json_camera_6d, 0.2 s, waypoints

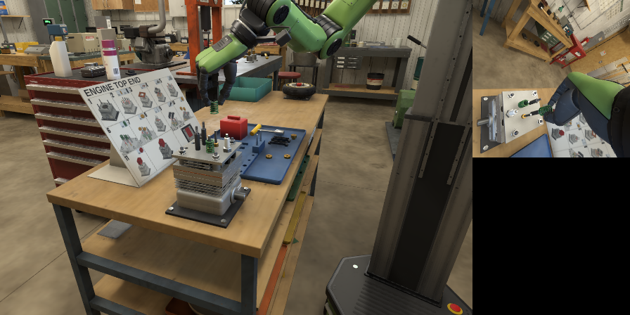R -51 -128 659, -13 76 64, -92 16 -37, 7, tips 15 31 124, 16 60 126, 7 45 63, -10 43 55. Base. Camera 1240, -1 -91 -42
{"arm": {"position": [-0.051, -0.128, 0.659], "rotation": [0.382, 0.630, -0.676, -0.915, 0.156, -0.372], "gripper": 0.007, "thumb": [0.015, 0.031, 0.124], "index": [0.016, 0.060, 0.126], "middle": [0.007, 0.045, 0.063], "ring": [-0.010, 0.043, 0.055]}, "base": [0.000, 0.000, 0.000]}

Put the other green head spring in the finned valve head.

{"arm": {"position": [-0.051, -0.121, 0.662], "rotation": [0.381, 0.632, -0.675, -0.915, 0.155, -0.371], "gripper": 0.000, "thumb": [0.016, 0.039, 0.123], "index": [0.017, 0.051, 0.123], "middle": [0.007, 0.045, 0.063], "ring": [-0.010, 0.043, 0.056]}, "base": [0.000, 0.000, 0.000]}
